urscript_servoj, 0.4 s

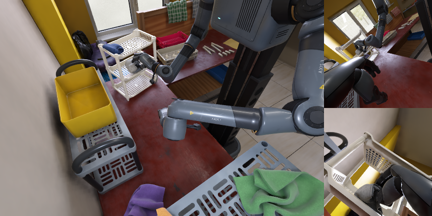R joints -14 23 -28 86 -86 -90 116, 430 -385 205, 40 -79 -46, 22 -41 89, 8, tips 15 34 123, 24 57 125, 6 59 124, -13 52 121. L joints 27 42 -47 96 96 -65 -74, 449 68 143, -6 -20 -98, 27 94 -21, 56, tips 17 -10 124, 27 -83 125, 6 -83 125, -16 -83 121. Torso joints 801. Base. Camera 666 444 743, -29 -59 -75, -88 47 -3
servoj([-0.2490, 0.3984, -0.4812, 1.5091, -1.4951, -1.5621, 2.0290]) # right
rq_move(234) # right
set_thumb([0.015, 0.034, 0.123]) # right
set_index([0.024, 0.057, 0.125]) # right
set_middle([0.006, 0.059, 0.124]) # right
set_ring([-0.013, 0.052, 0.121]) # right
servoj([0.4780, 0.7391, -0.8138, 1.6704, 1.6710, -1.1362, -1.2912]) # left
rq_move(106) # left
set_thumb([0.017, -0.010, 0.124]) # left
set_index([0.027, -0.083, 0.125]) # left
set_middle([0.006, -0.083, 0.125]) # left
set_ring([-0.016, -0.083, 0.121]) # left
set_torso([0.801])
set_base([0.000, 0.000, 0.0000])

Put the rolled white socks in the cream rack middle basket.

servoj([-0.2236, 0.4122, -0.4573, 1.4910, -1.4579, -1.5165, 2.0265]) # right
rq_move(255) # right
set_thumb([0.018, 0.044, 0.120]) # right
set_index([0.024, 0.049, 0.122]) # right
set_middle([0.006, 0.056, 0.123]) # right
rq_move(105) # left
set_base([0.000, 0.000, -0.0001])
